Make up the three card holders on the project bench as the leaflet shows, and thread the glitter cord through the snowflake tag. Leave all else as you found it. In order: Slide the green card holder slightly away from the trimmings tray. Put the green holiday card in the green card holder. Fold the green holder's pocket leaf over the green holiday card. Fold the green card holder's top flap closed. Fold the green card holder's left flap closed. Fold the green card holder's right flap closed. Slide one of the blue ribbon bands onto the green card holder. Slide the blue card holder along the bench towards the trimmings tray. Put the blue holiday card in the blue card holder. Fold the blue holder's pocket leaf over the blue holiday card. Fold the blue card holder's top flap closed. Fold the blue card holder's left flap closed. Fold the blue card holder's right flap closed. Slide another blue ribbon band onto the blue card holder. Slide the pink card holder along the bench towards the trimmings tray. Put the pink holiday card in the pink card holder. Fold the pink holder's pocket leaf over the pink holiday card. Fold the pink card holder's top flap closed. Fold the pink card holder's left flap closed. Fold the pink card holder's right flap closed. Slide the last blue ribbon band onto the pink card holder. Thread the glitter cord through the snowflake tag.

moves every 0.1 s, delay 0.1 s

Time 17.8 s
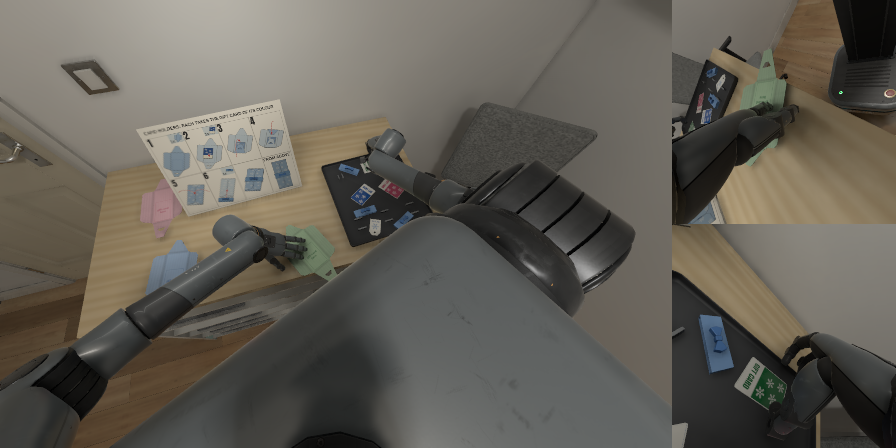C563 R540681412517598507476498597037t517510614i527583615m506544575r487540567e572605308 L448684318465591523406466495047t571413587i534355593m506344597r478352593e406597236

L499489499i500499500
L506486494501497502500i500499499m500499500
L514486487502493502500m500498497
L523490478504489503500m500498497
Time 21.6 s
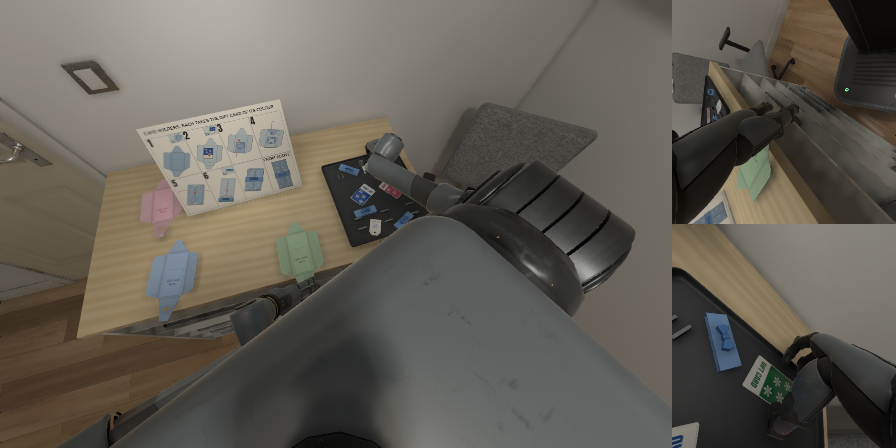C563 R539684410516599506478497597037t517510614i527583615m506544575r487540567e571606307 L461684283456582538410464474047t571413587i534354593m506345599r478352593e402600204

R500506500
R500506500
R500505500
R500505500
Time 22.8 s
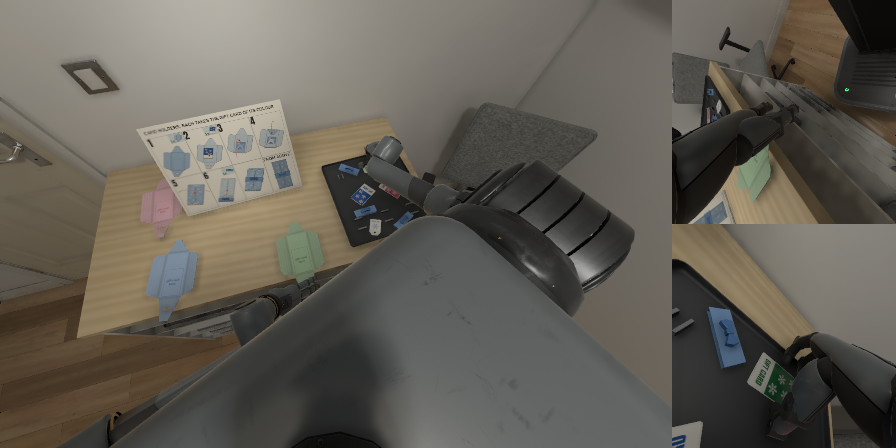C563 R539687411516599506478497597037t517510614i527583615m506544575r487540567e569607307 L461684283456582538410464474047t571413587i534354593m506345599r478352593e402600204

R502505496t501505494i500495494
R501505496i500495494
R501503497t500505497i499495497
R501502497i500499500
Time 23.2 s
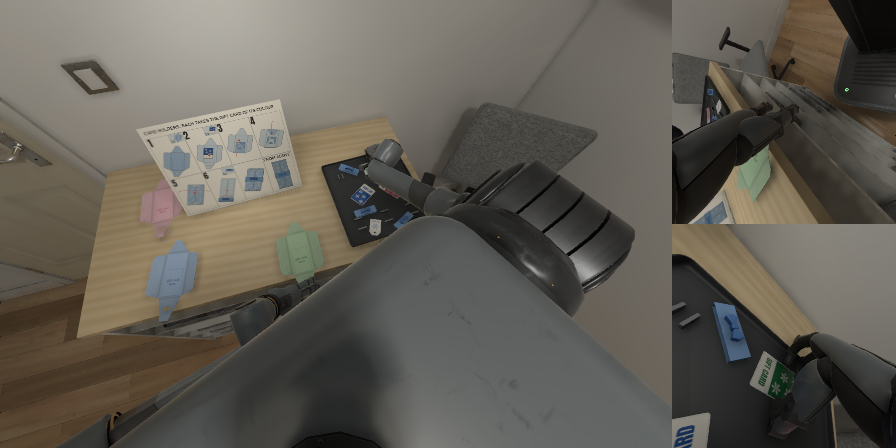C563 R539689409516599506478498597030t518514608i527578609m506544575r487540567e569607306 L461684282456582538410464474047t571413587i534354593m506345599r478352593e402600204

R500502498i500498499m500500499r500500499
R500503499t500504499i499495498m500500497r500500497
hold
Rt501505500i500494499m500500497r500500497
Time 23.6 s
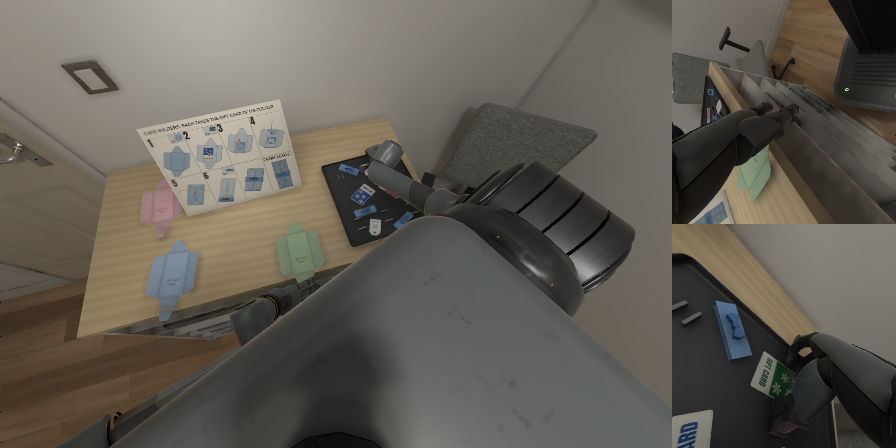C563 R540689409516599507478497597029t517516608i527578609m506544573r487540565e569607306 L461684283456581538410464474047t571413587i534354593m506345599r478352593e402600204

Rm500500497r500500497
Rm500500497r500500497
L500499500
R500502499m500500497r500500497 L499494499500499500500
R500500499 L498488496499497499500
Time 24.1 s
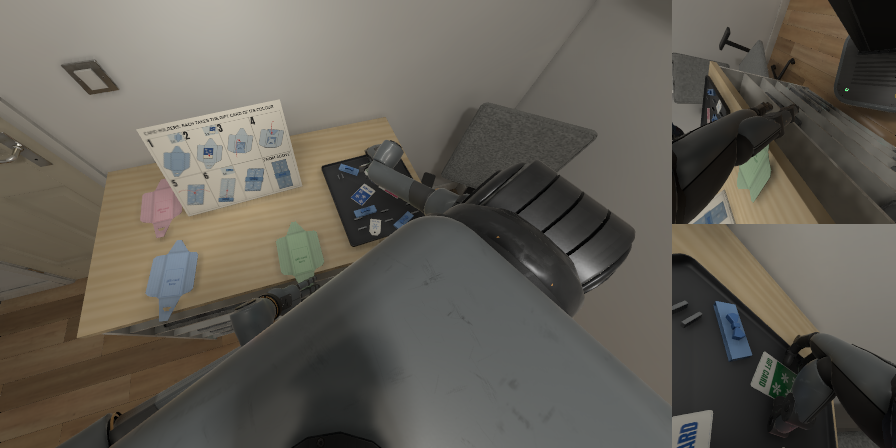C563 R540689409516599506478497597029t517516608i527578609m506544569r487540561e569607306 L461684283456582538410464474047t571413587i534354593m506345599r478352593e402600204

R500497499 L498483490497493497500
R500492499t501504499m500500497r500501498 L499483484496488495500
R497485494500498499500 L499488478495482493500
R492481488500496500500 L500495473493478491500
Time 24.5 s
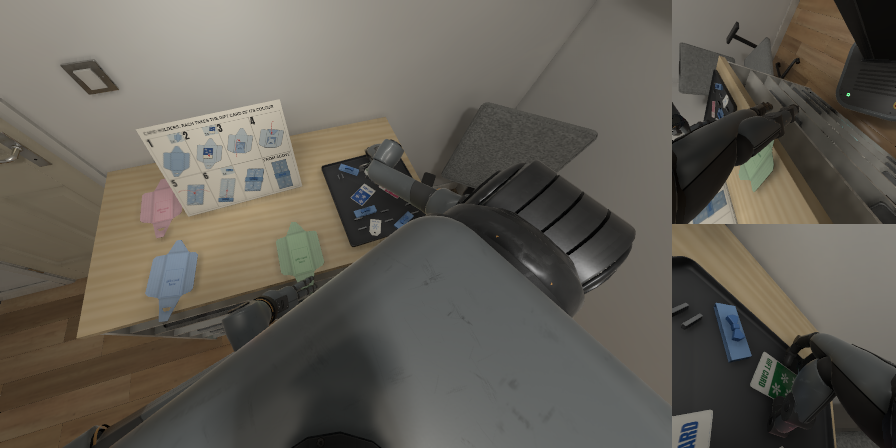C563 R540687408516599506478498597029t517516609i527578609m506544567r487541559e571607305 L460678278456585530412467466047t571413587i534354593m506345599r478352593e400598199

R484483478500491500500t501505499m500501498r500501499 L501499472493476491500
R477486469500485500500 L502501473493476491500
R472491462500481500500 L503503474492476491500
R470496459500480500500 L505504476492477491500
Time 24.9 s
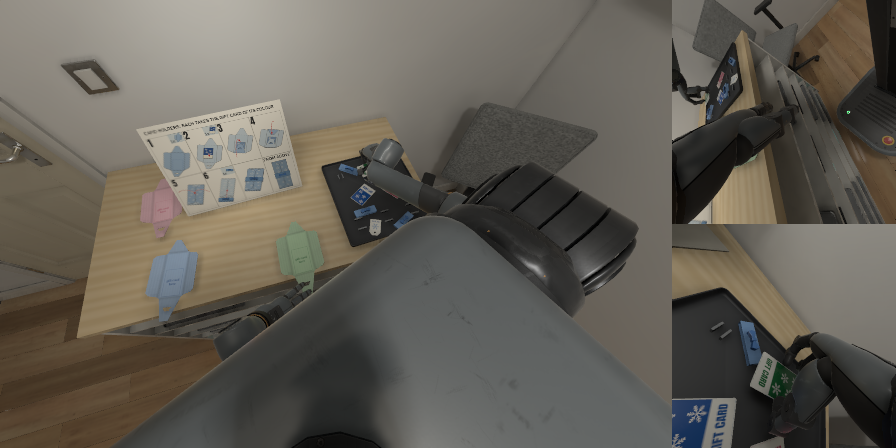C563 R533680399515598509464497593029t517515608i527577609m506545564r487542557e579605300 L461677265462593506425473440047t571413587i534354593m506345599r478352593e404598186

R469498457500479500500e519490490 L505507478493480492500
R469498457500479500500 L503510482495484493500
R469499457499479500500 L501510489497489496500
R469500457499478500500 L500509494499494498500
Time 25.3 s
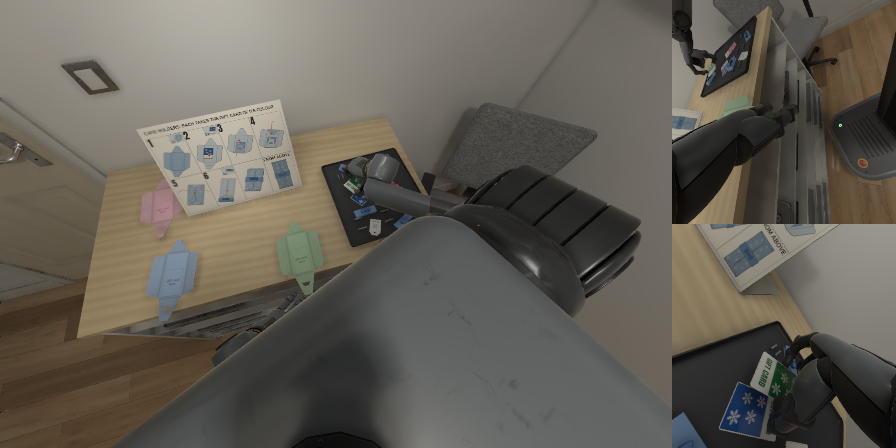C563 R519678381512598514437497578029t517515608i527577609m506545563r487542557e587602294 L463680255476596486443474422047t571413587i534354593m506345599r478352593e409599177

R469501458499478500500 L500506498
R468501458499479500500
R468500458500479501500
R468500458500479501500
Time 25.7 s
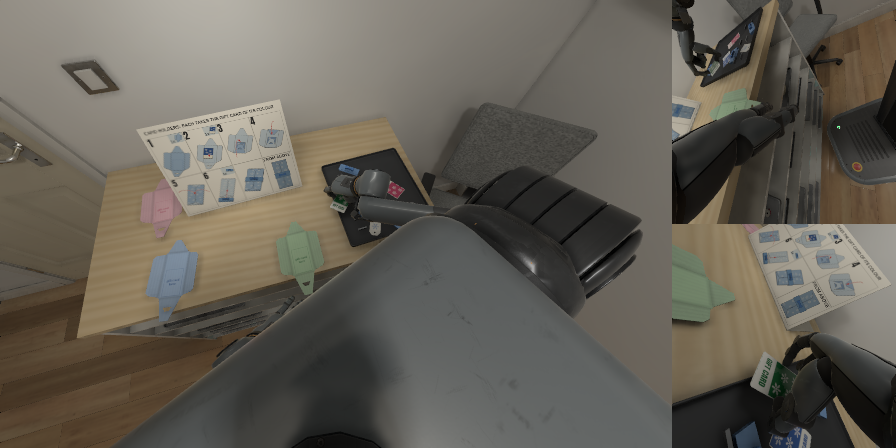C563 R505679361508598516415498553029t517515608i527577609m506545563r487542557e591598295 L463683253478596484447474419047t571413587i534354593m506345599r478352593e410599175

R469501457499479500500
R469502457499479500500
R469502458500479500500
R469503458500479500500
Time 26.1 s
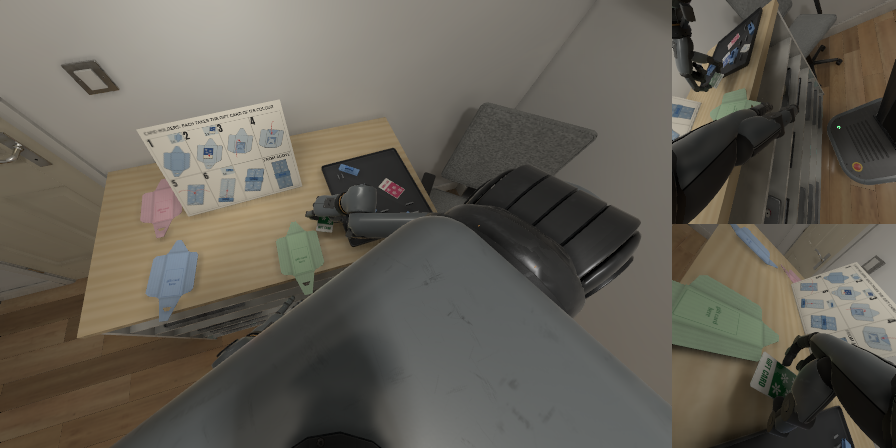C563 R491679342502598518403497524029t517515608i527577609m506545563r487542557e590597299 L463683253478596484447474419047t571413587i534354593m506345599r478352593e410599175

R469504458499479500500
R470505459499480500500
R475507466499484500500
R481509474499489500500
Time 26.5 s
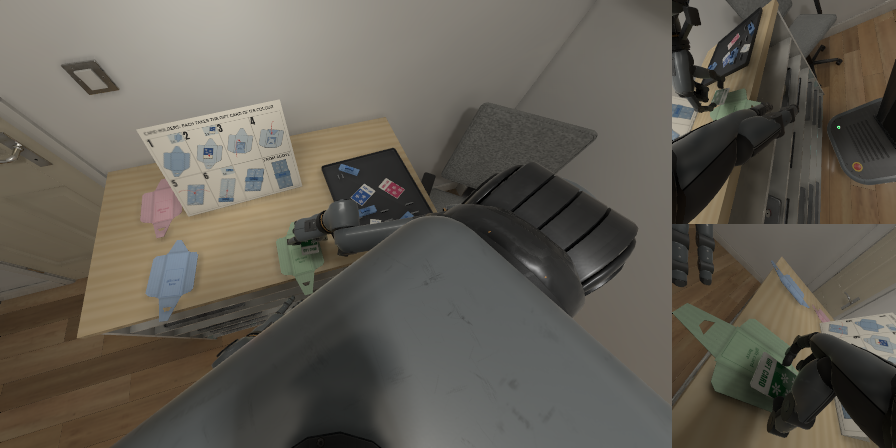C563 R477680324496598518400498492029t517515608i527577609m506545563r487542557e584599305 L463682253478596484447474419047t571413587i534354593m506345599r478352593e410599175

R488508483499493500500
R495506492
R499504498
hold
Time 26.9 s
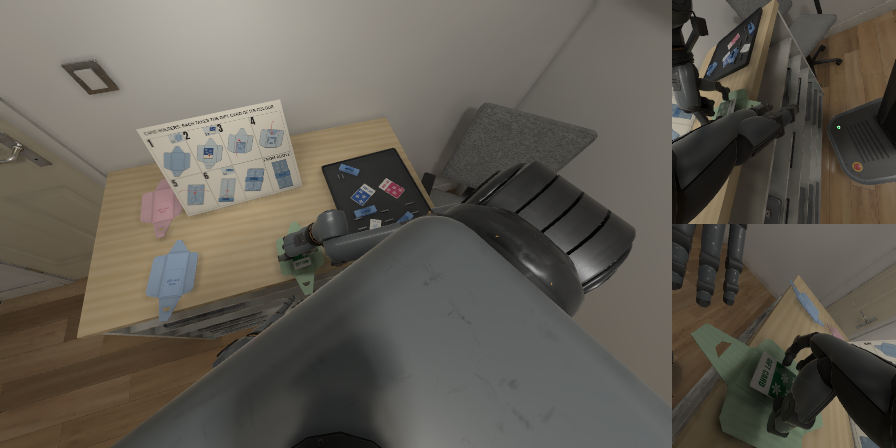C563 R472684316495598517402498481029t517515608i527577609m506545563r487542557e579601307 L463682253478596484447474419047t571413587i534354593m506345599r478352593e410599175

hold
hold
R500502499500502500500t502510498i499490497m500500501r500500501 L501502501
R501504498500503500500t503517496i499484494 L502505502
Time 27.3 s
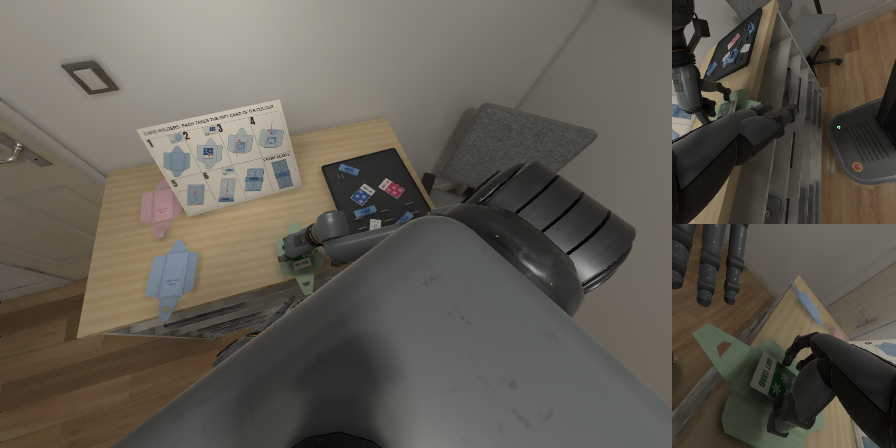C563 R472684316494598517402498481029t517515608i527577609m506545563r487542557e579601307 L463683253478596484447474419047t571413587i534354593m506345599r478352593e410599175

R502506497501505500500t503521494i499480492 L505509503499500500500
R503508496500506500500r500500499 L507511505
R502508497m500500499r500501499 L507512507
R501506499500502501500t502515496i499485495 L507512508
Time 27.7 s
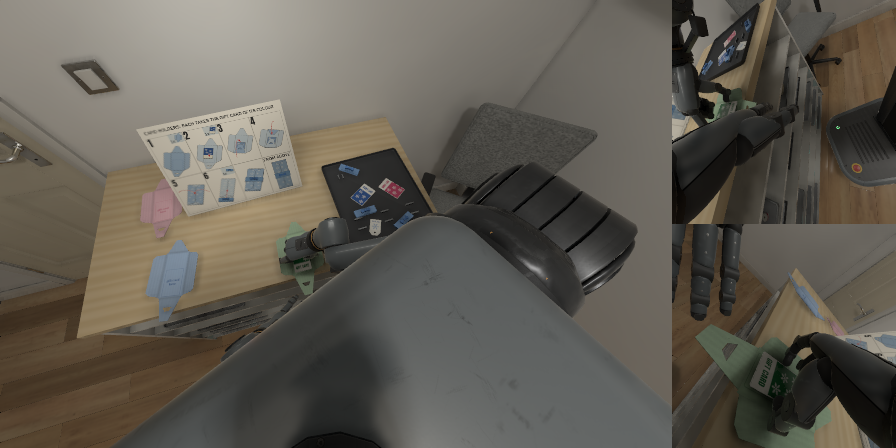C563 R473687314496599517401498488029t517516609i527578609m506545564r487542557e579605301 L465687255478596483447474420047t571413587i534354593m506345599r478352593e412602178

Rt501505499i500495499m500500499r500500501 L507510510
R500502499t500499500i500500501m500500501 L507507510
R499499500t500498500i500501502m500500501 L505504508
R500497500t500497500i500503503 L502501505
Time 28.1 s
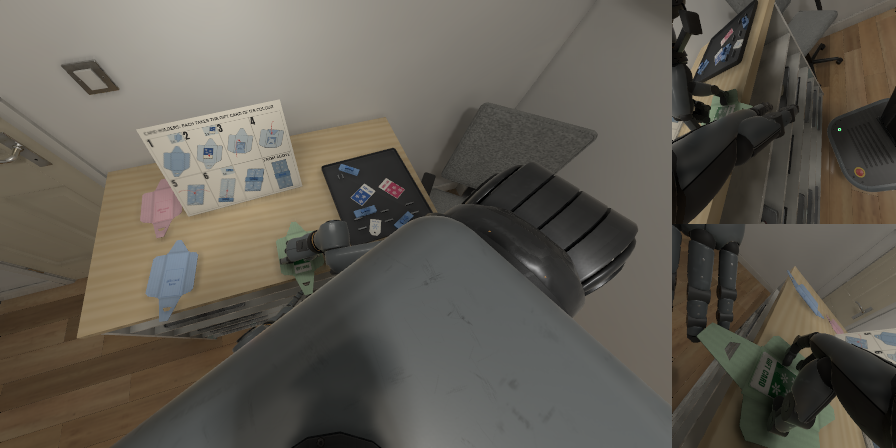C563 R473689314495598517401497489029t517516609i527578610m506545564r487542558e579606299 L469691259478596483447474420047t571413587i534354593m506345599r478352593e416606181

R500494500t500495503i500503504m500499502r500499502
R500491501499502500500t500496502i500501501m500499505r500499505 L500500500
R497487507497506502500t500498502m500499507r500499505
R494485515494510505500m500499507r500499505
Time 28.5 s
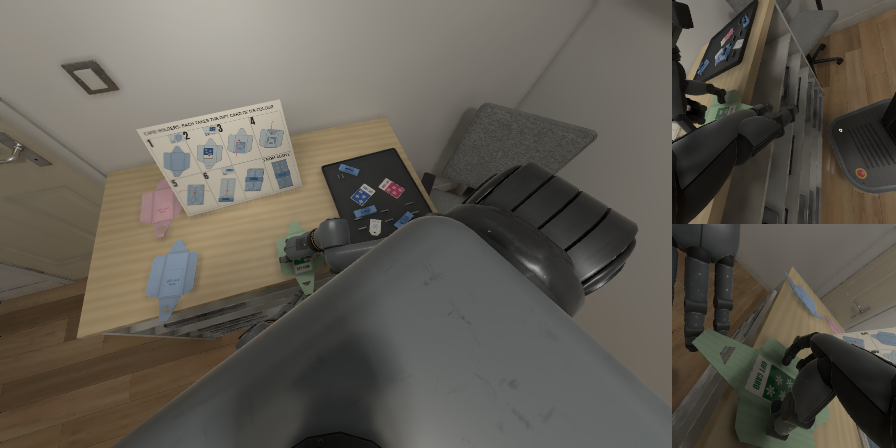C563 R472686314495599516400496492034t517511611i527580613m506544567r487541561e580605299 L469691260478596483447474420047t571413587i534354593m506345599r478352593e416607183

R489488525491515507500t500501500m500500505r500499504
R485493533490519508500m500500503r500499503
R485499536490520508500i500501500m500501502
R486503534491518507500r500500501
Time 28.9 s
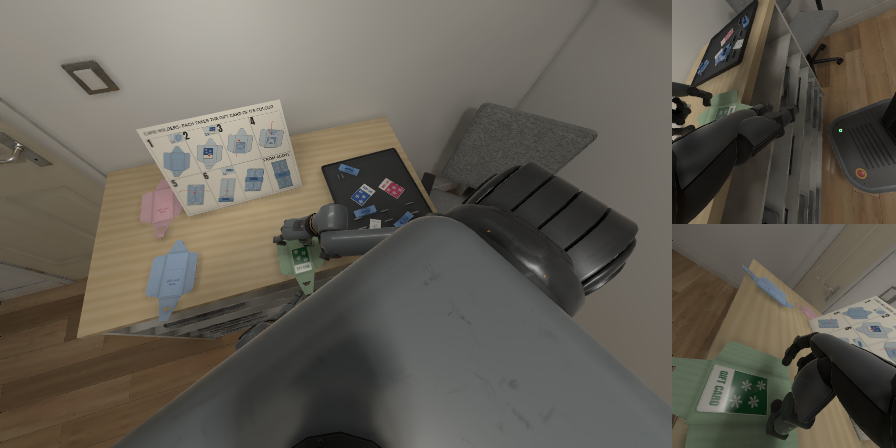C563 R467681326487599504402487517033t517512611i527580612m506544574r487540566e578606298 L469691260478596483447474420047t571413587i534354593m506345599r478352593e416607183

R490508526493512505500m500500501
R494512517496507503500 L500500500
R498513508
R500511502500501501500
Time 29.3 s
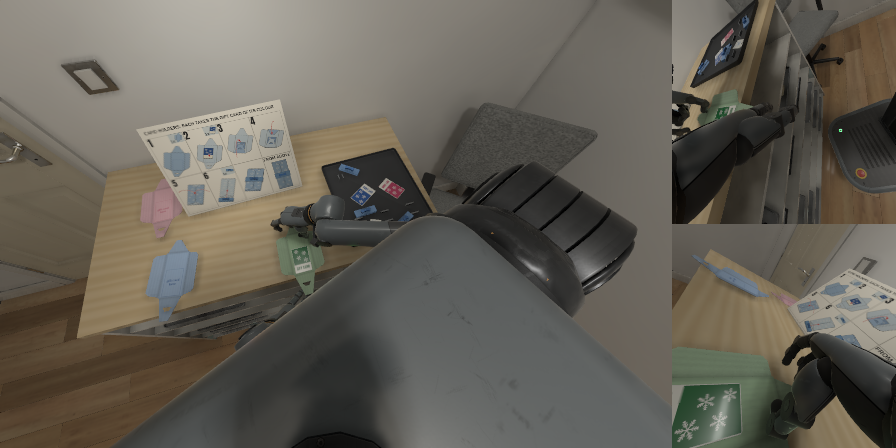C563 R463685336481598498408483534033t517512611i527581612m506544575r487540566e572610298 L469691260478596483447474420047t571413587i534354593m506345599r478352593e416607182

R500507500
R500504500
hold
hold
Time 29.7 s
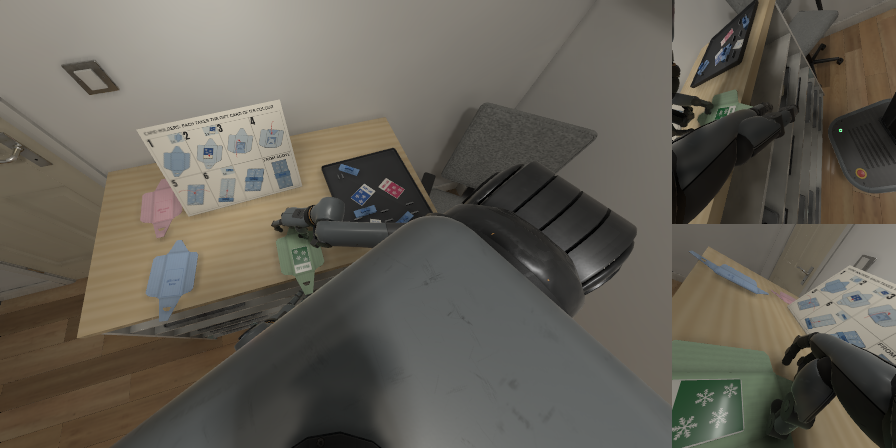C563 R463688336480598498408482535033t517512611i527581612m506544575r487540566e570611298 L469691260478596483447474420047t571413587i534354593m506345599r478352593e416607183

L499499505
L498497510
L497491512e493499510
L497484512
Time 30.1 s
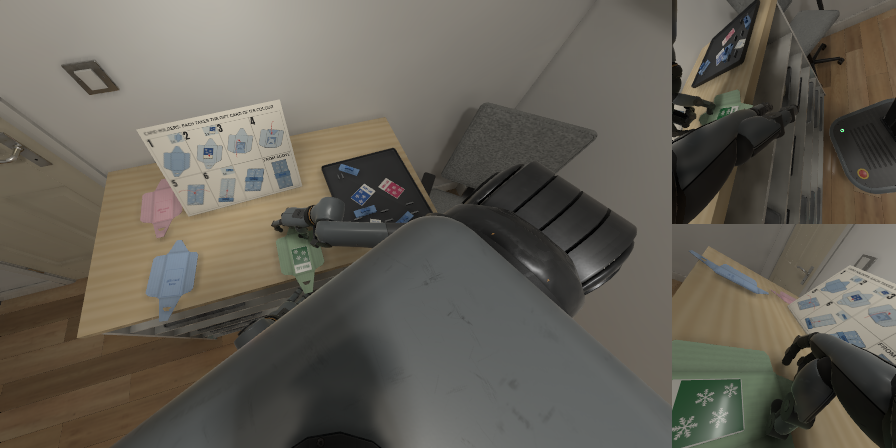C563 R463688336480598498408482535033t517512611i527581612m506544575r487540566e570611298 L468690263478596483447474420047t571413587i534354593m506345599r478353593e416607184

Rt500499500 L497479511
L497478511
L496479513r500499499
L495482517
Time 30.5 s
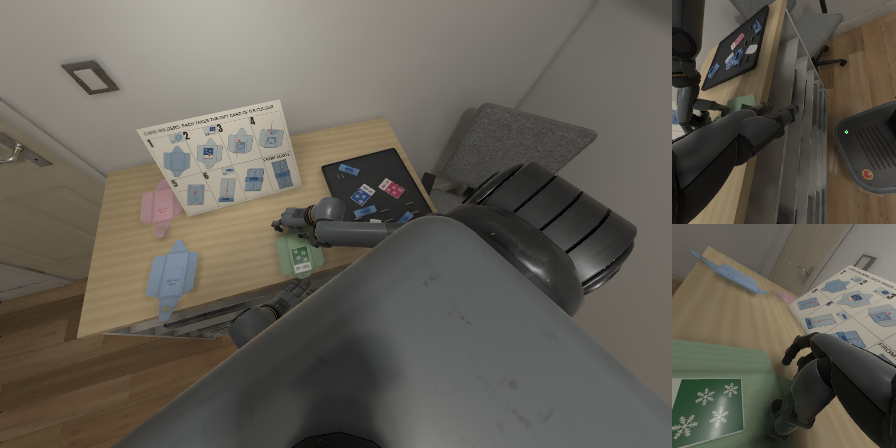C563 R463688336480598498408482535034t517512610i527581612m506544575r487540566e570611298 L467681268478596483447474420047t571413587i534354593m506345599r478353593e412606188

Rt500499501 L494488520
L492493522
L490500522500500499500
L490507519
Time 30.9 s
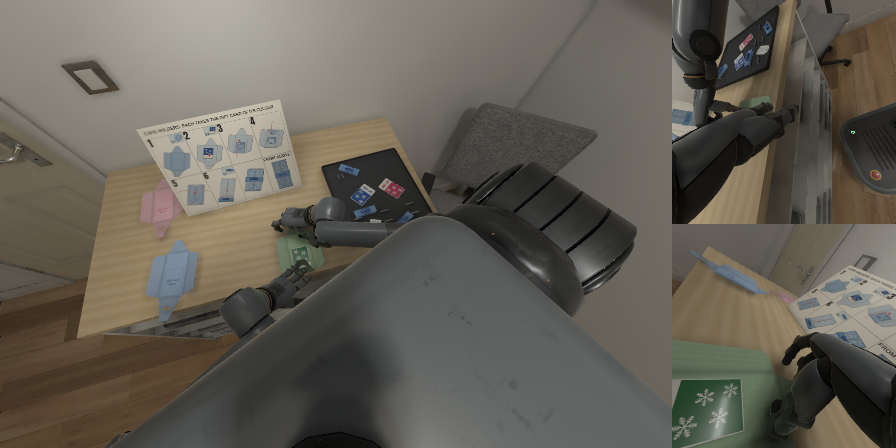C563 R463688336480598498408482535034t517512611i527581612m506544575r487540566e570611298 L464677277478596483447474420047t571413587i534354593m506345599r478352593e410606194

L490514512
L490519505
Rt500500501 L493518500501500500500m500498498
L496515497
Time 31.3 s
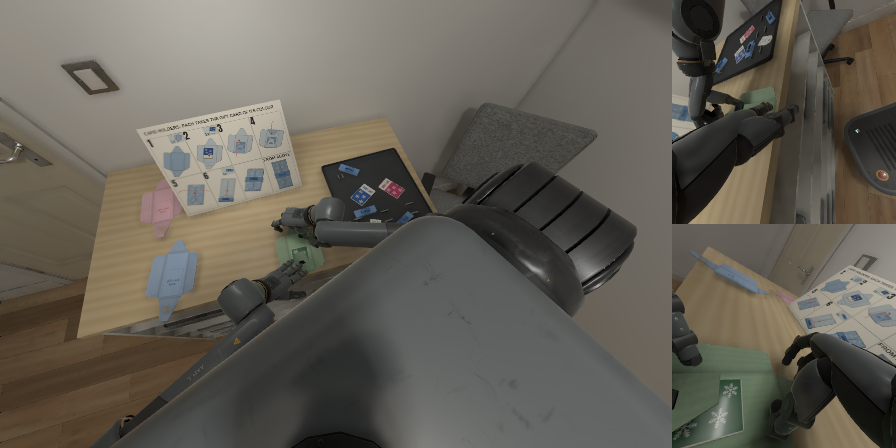C563 R463688336480598498408482535034t517512611i527581612m506544575r487540566e570611298 L459683281479596483446474420047t571413587i534354593m506344598r478352592e410607198

L498511497
L500506498
L500503499m500501501
hold
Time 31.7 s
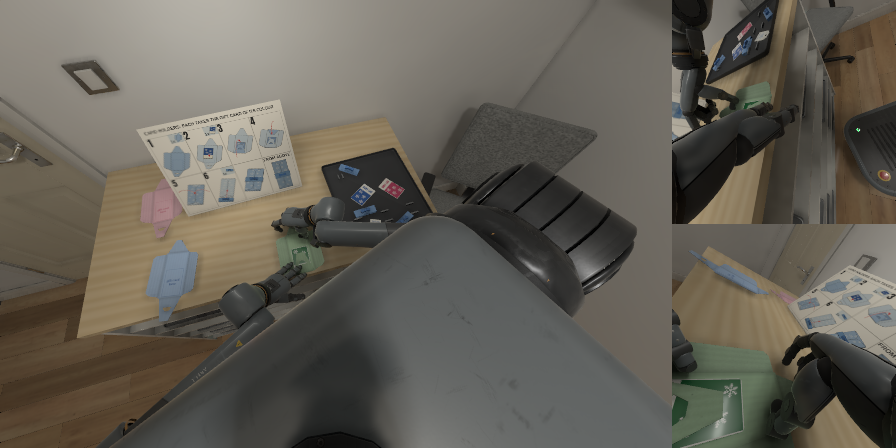C563 R463688336480598498408482535033t517512611i527581612m506544575r487540566e570611298 L459687280479596484446475419048t571413587i534354593m506342595r478352592e411607197

Lm500502502
Lm500502503
hold
L500502500m500503504
L500503500m500503505
R501501500t500499501 L500503500
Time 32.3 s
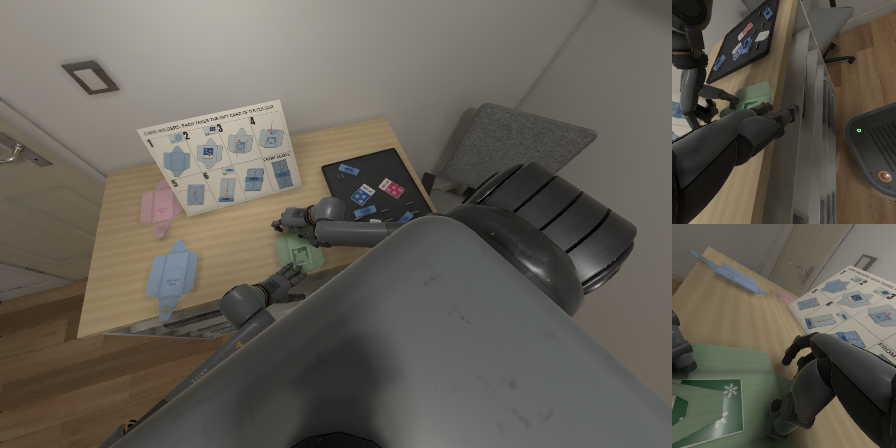C563 R463688336480598498408482535033t517512611i527581612m506544575r487540566e570611298 L459687280479597485446476419048t571413587i534354593m506342595r478352592e411607197

R501500501500500499500 L499503500m500504505
R504497508500498493500 Lm500504506
R508494517500495488500t500499500 L500503500
R510493524500494484500 Lm500505506
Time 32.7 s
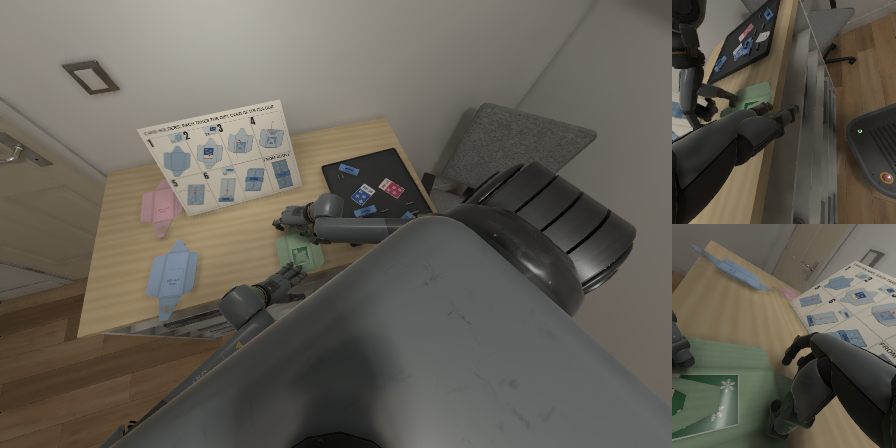C563 R464687339487599498406489533034t517512612i527581612m506544575r487540566e570610301 L459687280480597485446477419048t571413587i534354593m506342595r478352592e411607197

R512496526499494482500t500500499 Lm500505507
R509499522499494485500 Lm500505507
R506502514500496490500
R503505506500498495500
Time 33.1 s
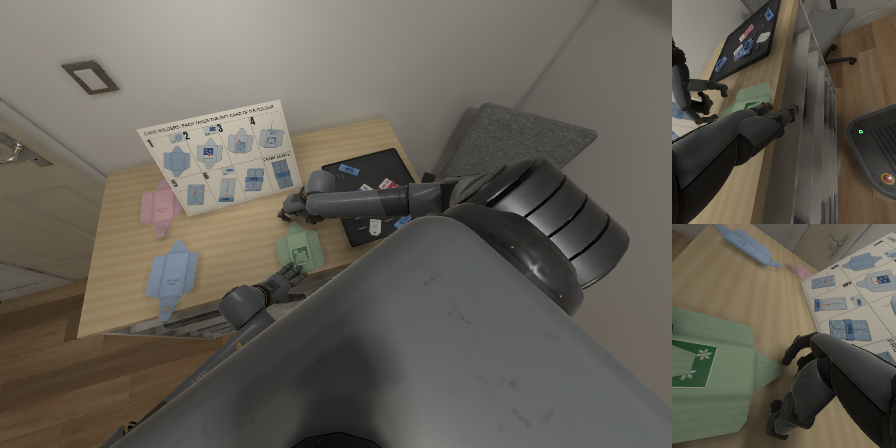C563 R469686348510599497404511524034t517512611i527581612m506544575r487540566e566602316 L459687280480597486446477419048t571413587i534354593m506343596r478352592e411607196

R501507502 Lm500505506
R500505499
R501502497
R501501495
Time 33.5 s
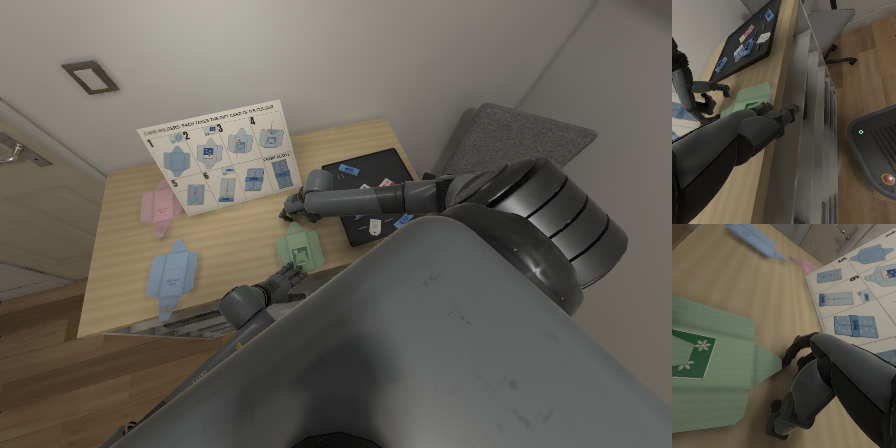C563 R470688349513599497404514523034t517512611i527581612m506544575r487540566e564602317 L459687280480597486446477419048t571413587i534354593m506343596r478352592e411607196

R501500496 Lm500506506
R501498497
R501496497i500499500 Lm500505506
R500494497 Lm500505506
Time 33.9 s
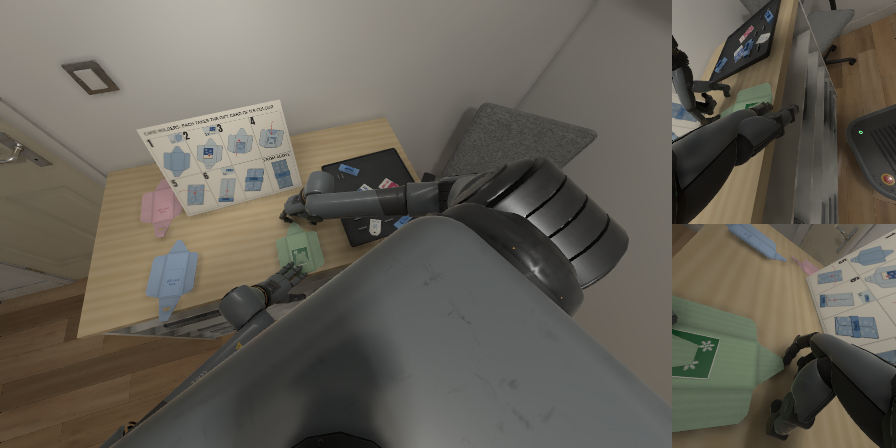C563 R471687347513599497404513523034t517512611i527581612m506544575r487540566e565602317 L459687280480597486446477419047t571413587i534354593m506344597r478352592e411607196

R501492497i500498500
R502491495 Lm500506508
R502490492500501500500 Lm500505507
R503491489500503501500
